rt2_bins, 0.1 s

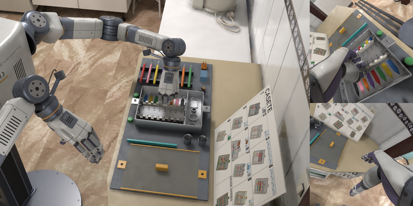R 451 -150 268, 0 0 -100, 100 0 0, 96, tips 15 -12 123, 21 106 124, 4 106 125, -13 107 122, -28 104 102. L 546 321 52, -3 13 -99, -15 98 13, 13, tips 15 -32 125, 21 -60 124, 4 -61 125, -9 -33 68, -19 -35 61. Base. Camera 840 -688 1078, -22 67 -71, 94 33 2

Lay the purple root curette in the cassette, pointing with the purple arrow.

0 128 128 128 128 128 128 0 128 128 128 128 128 128 128 128 128 128 128 128 128 128 128 125 137 133 127 126 149 221 128 128 128 128 128 128 128 128 128 128 128 128 128 128 128 128 128 128
